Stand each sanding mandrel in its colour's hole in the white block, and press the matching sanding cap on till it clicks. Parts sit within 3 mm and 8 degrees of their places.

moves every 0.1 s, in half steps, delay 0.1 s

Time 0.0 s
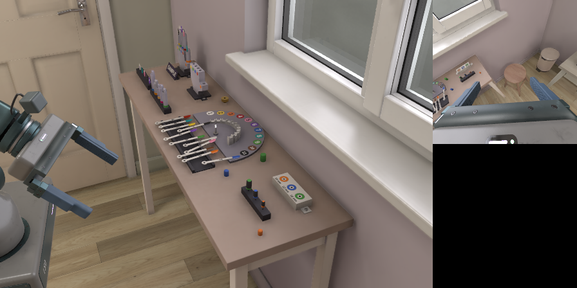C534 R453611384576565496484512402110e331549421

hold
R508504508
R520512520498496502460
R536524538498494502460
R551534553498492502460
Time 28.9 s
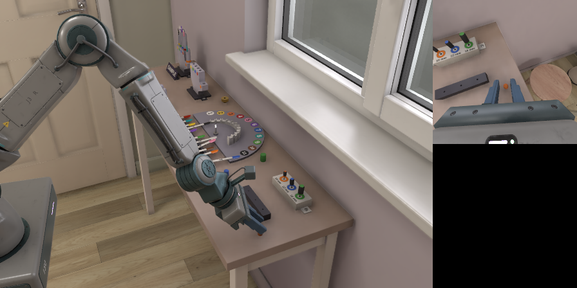C534 R526690438564577508512500401024e436577456

R500514500
hold
hold
R500500500500500500493
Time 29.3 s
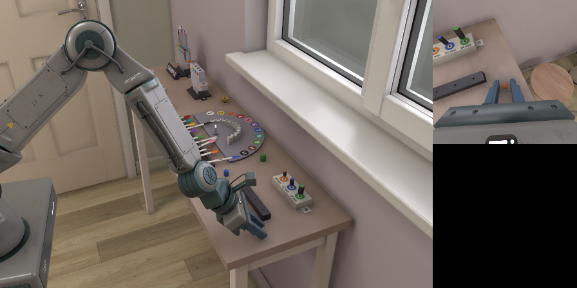C534 R526691438564576508512500401024e437579457

R500500500
R500500500500500500493
hold
R500500500500500500496
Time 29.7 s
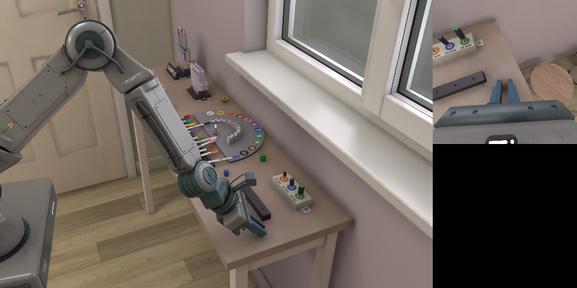C534 R526691438564576508512500401011e437579457

hold
hold
hold
R500480500
R500456500
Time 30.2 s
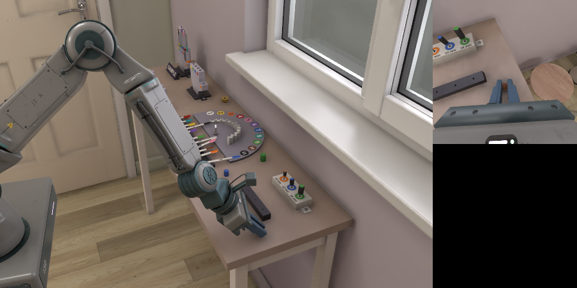C534 R526690438564576508512500401011e437578457

R500428502
R504414510500498500500
R514420538500494500500
R527438564500490500500
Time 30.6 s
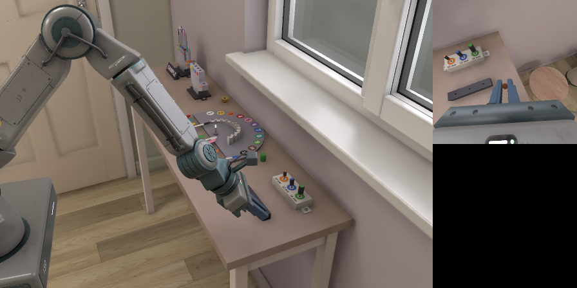C534 R527674441564576509514500401011e430566447

R537464584500488500500e507490460
R541484587502488500500e516514504
R543498595502486500500e515534558
R543502603500484500500e511546584
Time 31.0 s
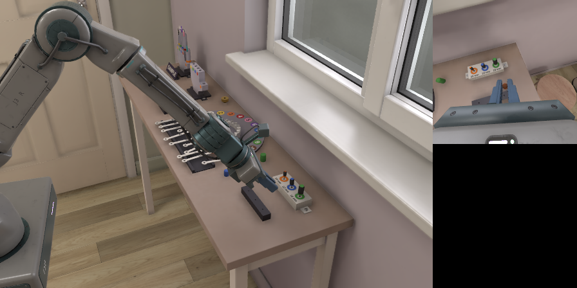C534 R535670459563576515522501403011e432568447

R543500605500486500500e509550584
R545500601500486500500
R539512586500488500500
R527528566500490498500
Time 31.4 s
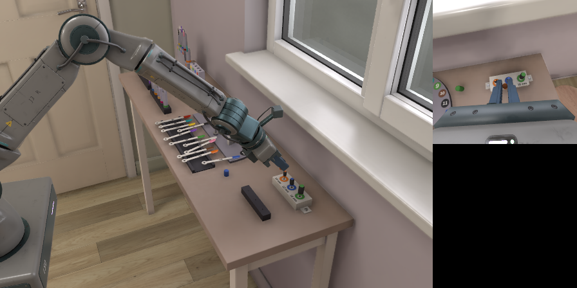C534 R544671480560577521533500405011e434579463

R516534538
R508532514
R502522502
hold
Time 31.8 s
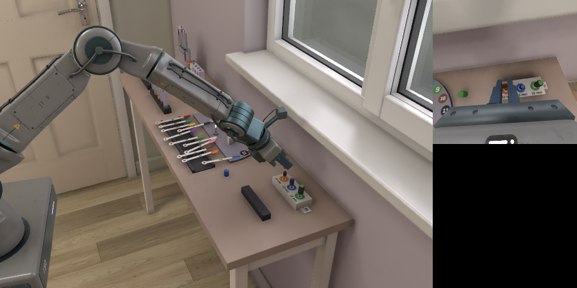C534 R546677485561576522535500406011e438584464

R498502498
hold
hold
R500500500
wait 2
R500506500
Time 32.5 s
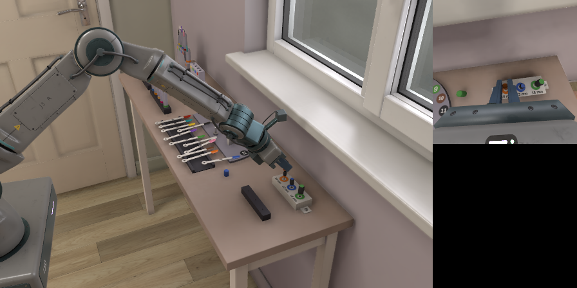C534 R546678485561576522535500406011e438584464

R500514500
R500518500
R498520500
R498522498
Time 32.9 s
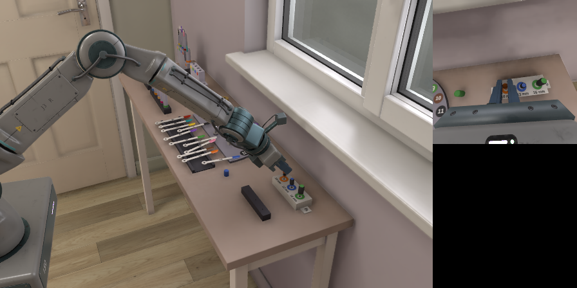C534 R546681485561576522535500406011e439585463

R500526498
R500528500
R500534500
R500536500
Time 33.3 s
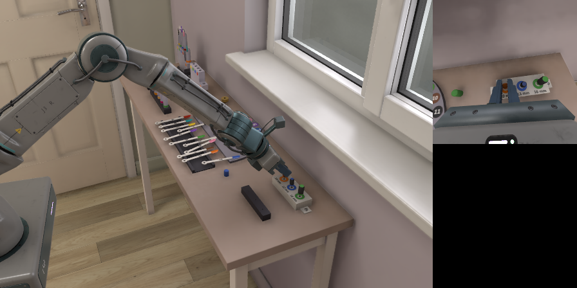C534 R546682485562575523534500406011e441585460

hold
hold
R500520500
R500506500498498506510
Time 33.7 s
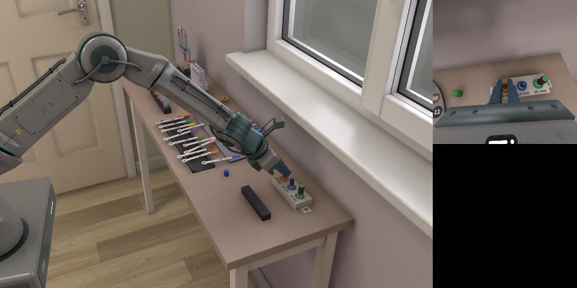C534 R546682485562575523535500406011e441585460

R500502500
hold
hold
R500496500
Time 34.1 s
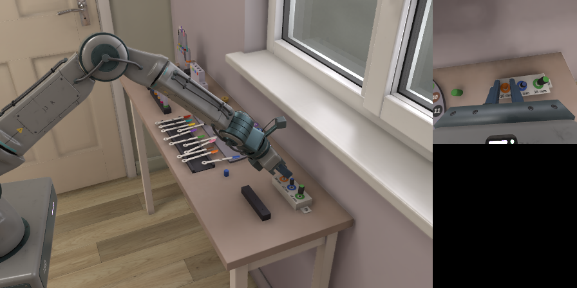C534 R546682485560576523535500406021e440586462

R500482502
R498464504500500500510
R494444514500498500500
R488436528500496498500
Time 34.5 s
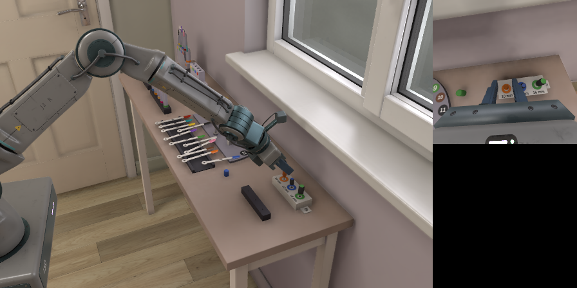C534 R546676486560576523536500407031e437583464

R477454558500490498500
R467482584502486498500
R463502596502484498500
R463508592502486496500
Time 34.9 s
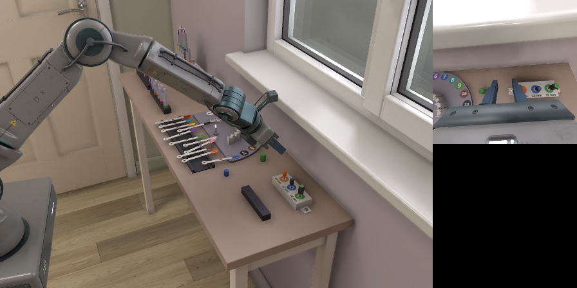C534 R539670504559575530545500411031e431581469

R469520578500488498500
R477536560500490498500
R486546536
R492544516502498500500
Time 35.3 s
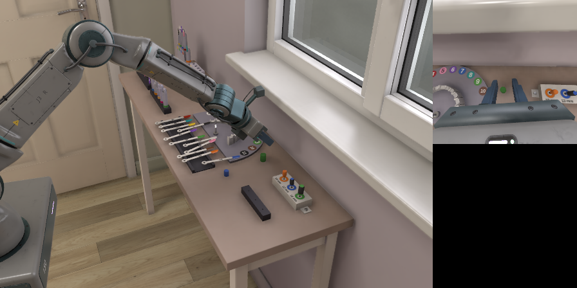C534 R534676515558574533550500413031e431584472

R496538506502498500500
R500528504
R500516500
R500508500
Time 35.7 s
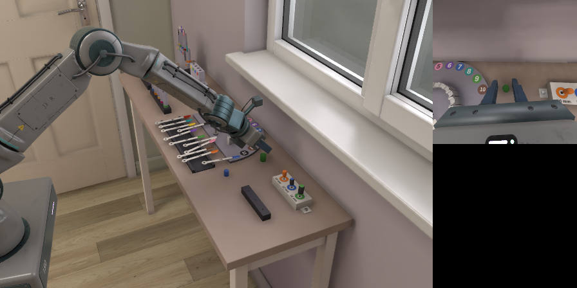C534 R534683516558574534551500414031e435586470

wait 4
R500500500
hold
hold
R500516500
R500532500
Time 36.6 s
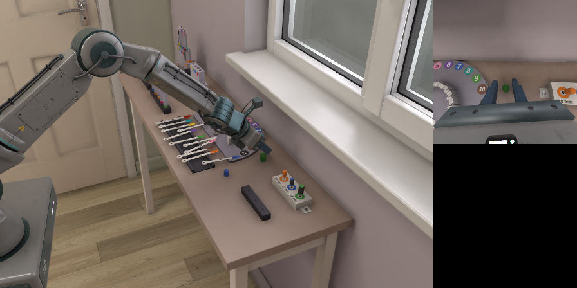C534 R534684516558574534551500414031e436587469

R502540498
R500532500
R500518500
R500506500
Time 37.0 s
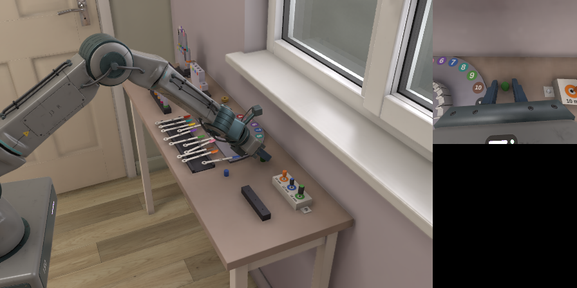C534 R534691516558574534551500414031e442590464

hold
R500500500500500500493
hold
R500500500500500500493
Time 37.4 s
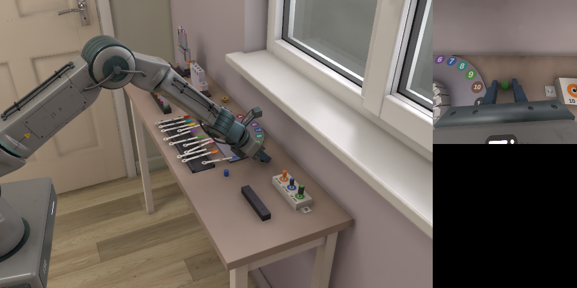C534 R534691516558574534551500414024e442590464

hold
R498500500500500500493
hold
hold
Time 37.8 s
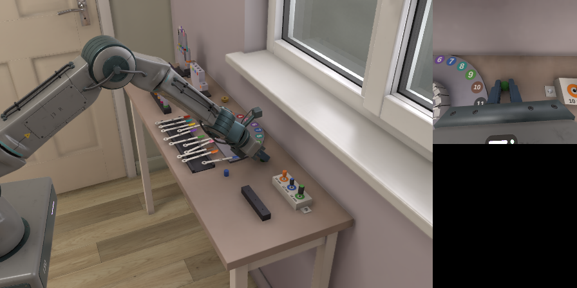C534 R534691516558574534551500414017e442590464

hold
R502482498500500500493
R502460498500500500504
R500430500
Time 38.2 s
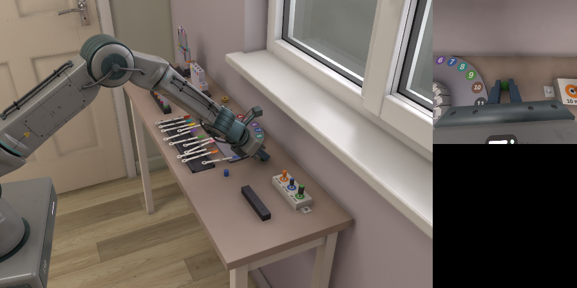C534 R535687516558574534551500414017e439588467

R502416492
R514418464500506500500
R525436434500512500500
R537464412500514500500
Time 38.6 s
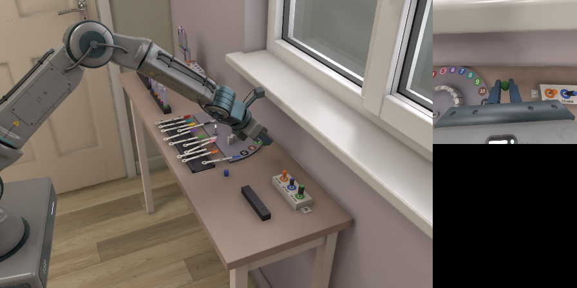C534 R537671509559574532547500412017e430581470

R541488401498516500500
R543500397498518500500
R543500397500518500500
R543500395500518500500
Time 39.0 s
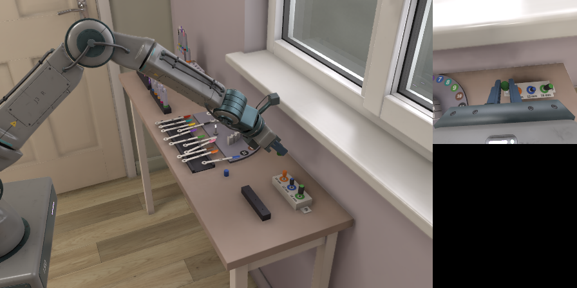C534 R547670485563574523534500406017e434580464

R543502397500516500500
R539506409500514500500
R533510422500514500500
R519518452e518514488
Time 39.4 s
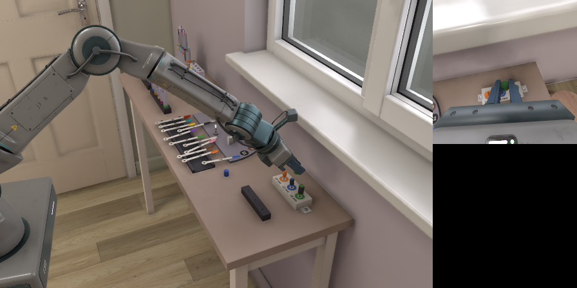C534 R554671467565574517525500403017e440582458

R508524482e512512494
R500518496
R500510498
hold
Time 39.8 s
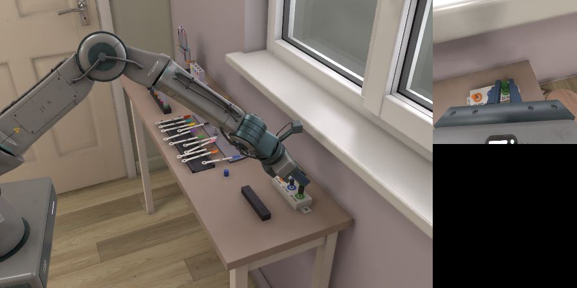C534 R555674466565574516524500403017e442584456

hold
hold
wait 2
R500506502
R498512504
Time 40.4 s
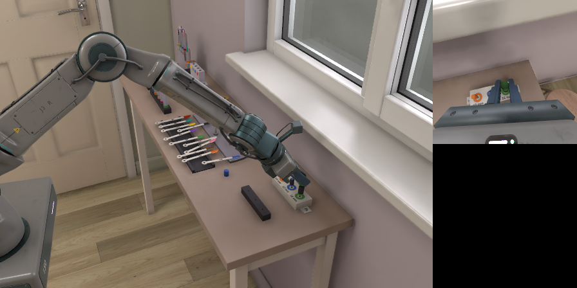C534 R555675466565574517525500403017e442584456

R498518502
R498518500
R498526500
R496536500
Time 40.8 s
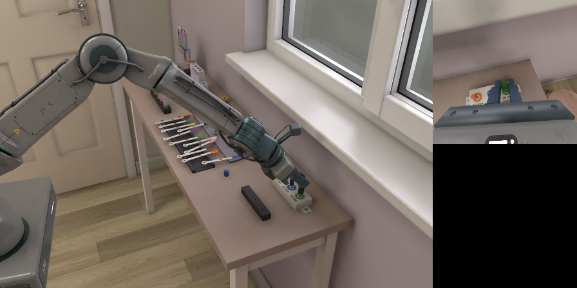C534 R554676466566573516525500403017e443584455

R496548500
R496558500
R498568502
R498576502
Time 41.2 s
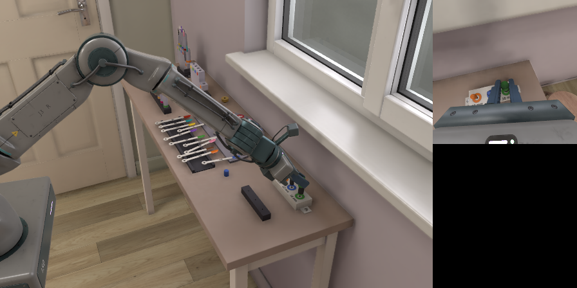C534 R554679466567572516524499403017e445585452

R504558502500500506500
R500502500500498502500
hold
hold
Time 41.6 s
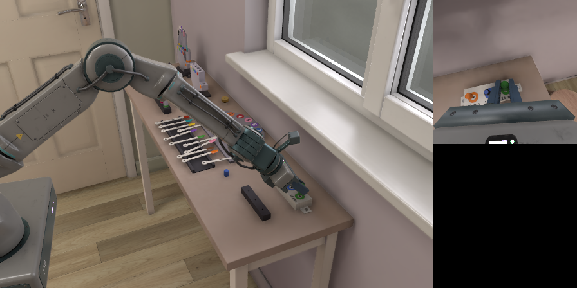C534 R555682466566573516525499403017e446586452

hold
hold
R500502500500500500510
hold
R500500500
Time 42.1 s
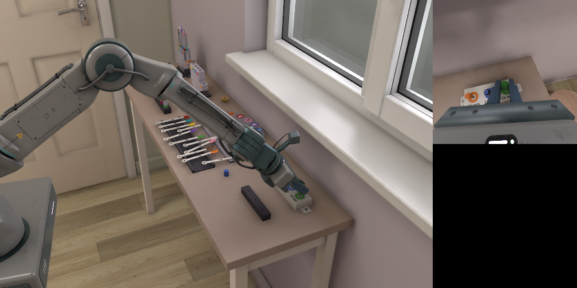C534 R555682466567573516525499403027e446586452

hold
R500494500
R500480500
R496460502
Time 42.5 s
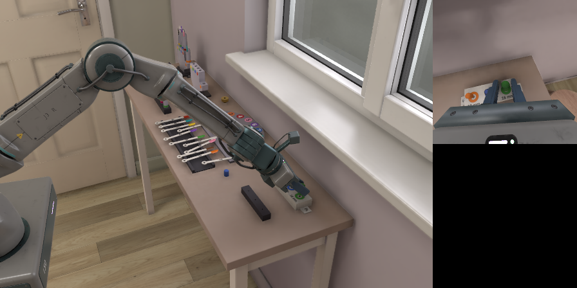C534 R555682466566573516525499403027e445586453

R480442512500498500500
R462438524500494500500
R437460543500490502500
R417486553500486504500
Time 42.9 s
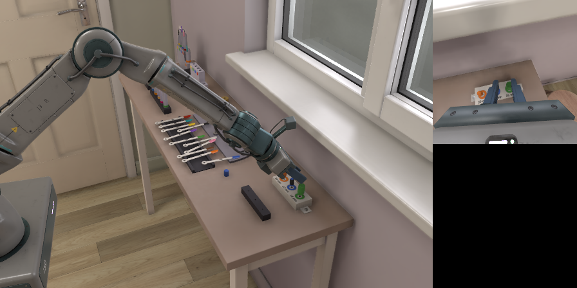C534 R549670470566573518527499404027e437577455

R407500561500484504500
R411500555500486502500
R429504545498488502500e491468446
R446504533498490504500e509482432
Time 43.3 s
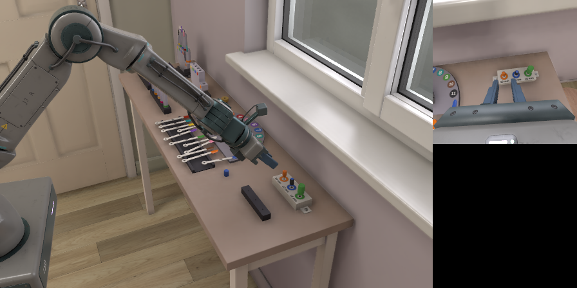C534 R531670482562574524537499407027e431567446

R456502527500492502500e511490436
R458496525502494500500e503490456
R442502537502490502500e496490474
R427508549500488504500
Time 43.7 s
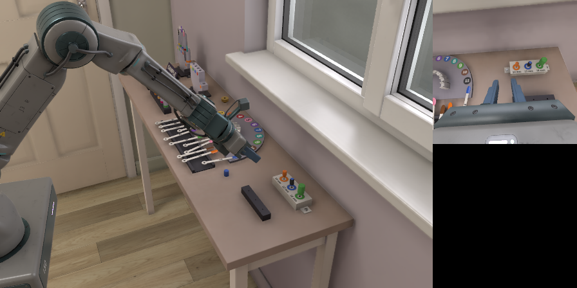C534 R521670488560575528542499409027e432565436

R429522545500488502500
R440536539500490502500
R462548524500494502500
R478550514500496502500
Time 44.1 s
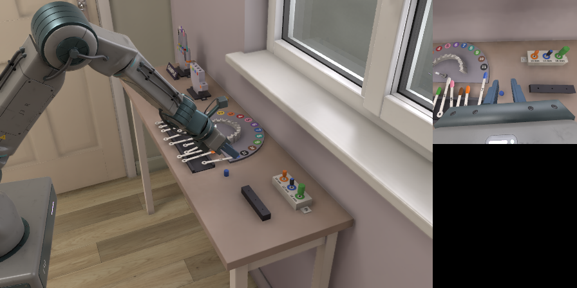C534 R507675497557576532549500413027e436567433

R490544506
R496536502
R498524502
R500512500
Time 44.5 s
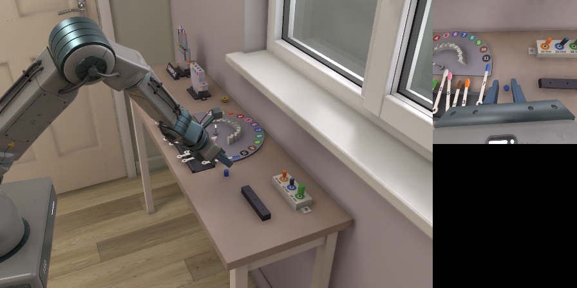C534 R505684499556576533550500413027e442573431

hold
hold
hold
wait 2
R502514498
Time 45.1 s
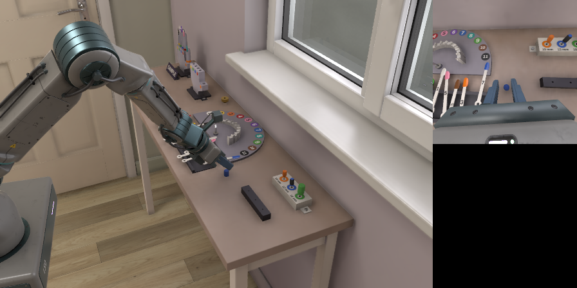C534 R506685499556576533550500414027e442573431

R502530496
R502536496
R502528498
R500516500
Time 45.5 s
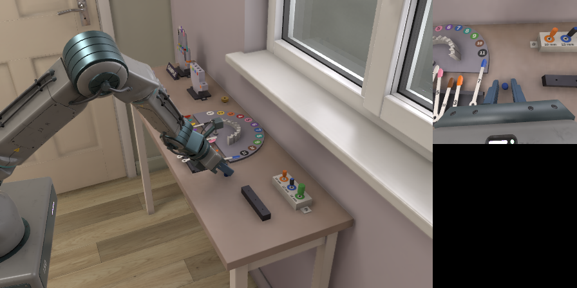C534 R506691498556576533550500413027e446578430

hold
hold
R500498500500500500493
hold
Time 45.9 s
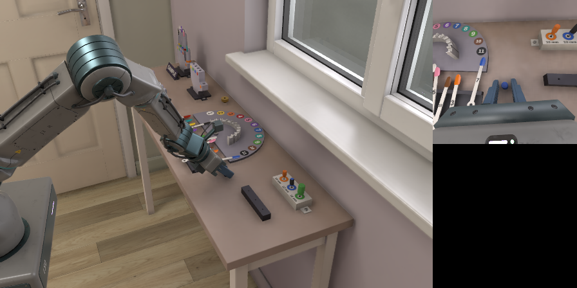C534 R506692498556576533550500414020e447579429

R500500500500500500493
hold
R500500500500500500495
hold
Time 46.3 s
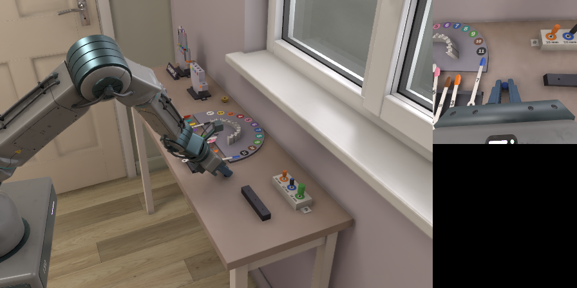C534 R506692498556576533550500414014e447579429

R500500500500500500495
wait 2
R500482500
R500460500
R500434500
R506420496
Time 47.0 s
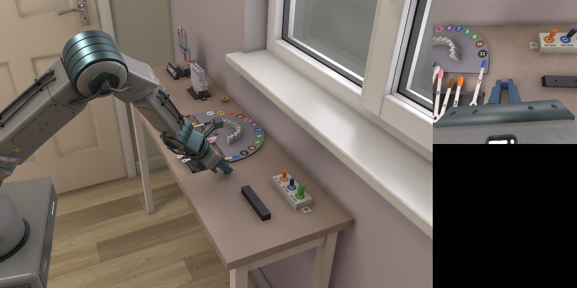C534 R506686498556576533550500414014e442573431

R530420484500504500500
R552432473500508500500
R564460469500510500500
R562484469500510500500
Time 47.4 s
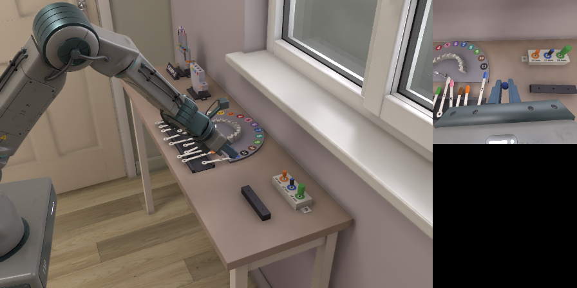C534 R513671494557576531547501412014e431564438

R562496469500510498500e512514516
R572498465500510498500e542528463
R585498455500512500500e561542431
R595500449500514502500
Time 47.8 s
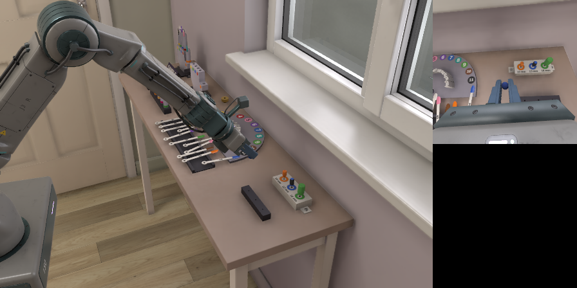C534 R527670487560576526540500409014e438570433

R595500451500514500500
R583508457500512500500
R566520465500510500500
R540528479500506498500
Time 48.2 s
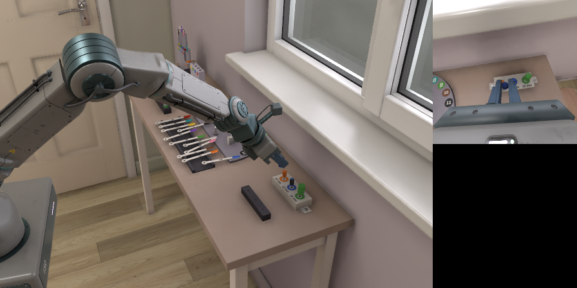C534 R546671477561577521532500405014e449581424

R516528494
R502518500
R500510498
R500504500
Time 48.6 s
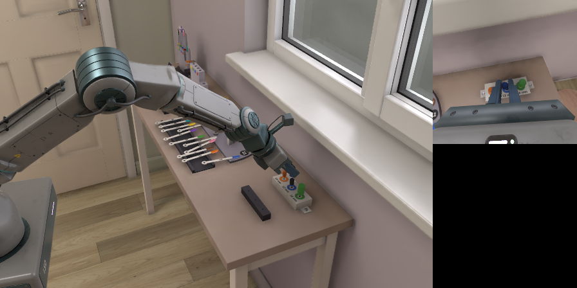C534 R549676475562576519530500405014e450583426

hold
hold
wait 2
R500506498
R500512498
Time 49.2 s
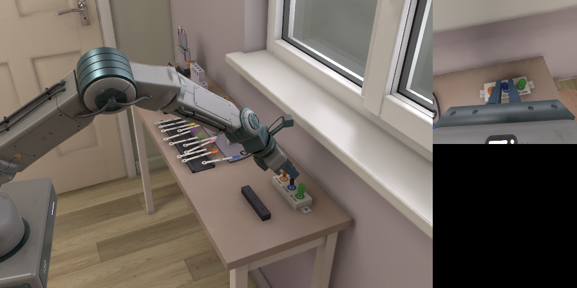C534 R549677476562576519530500405014e450584426

R500516500
R500516500
R502518500
R502520500
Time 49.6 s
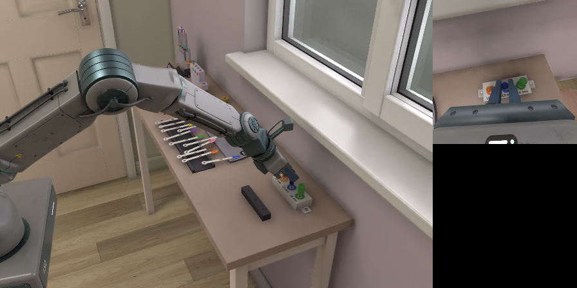C534 R549680475562576519530500405014e451585428

R502522500
R500522500
R498528500
R498534500
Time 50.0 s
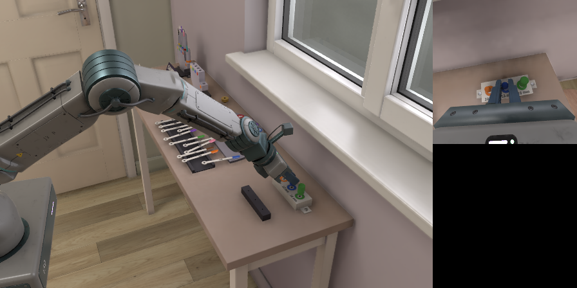C534 R550682475563575520530500405014e451586430

R498536500
hold
hold
R500520500
